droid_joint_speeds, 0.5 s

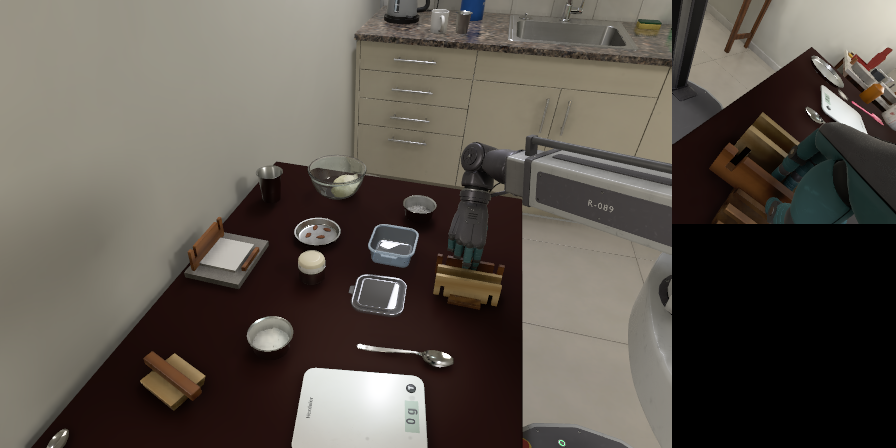R joints 36 77 34 26 -102 -133, 426 -192 59, 0 -3 -100, -12 99 -3, 14, tips 15 33 122, 23 62 122, 6 61 123, -8 31 78, -18 32 70. Torso joints 625. Base. Camera 366 697 768, 33 -74 -58, -92 -40 0

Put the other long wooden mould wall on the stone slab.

[0.00, 0.00, 0.001, 0.00, 0.00, 0.00, 0.94, 0.000, 0.008, -0.001, 0.000, -0.003, -0.001, 0.000, -0.006, 0.001, 0.000, 0.000, 0.000, 0.000, 0.000, 0.000, 0.000, 0.000, 0.000, 0.000]
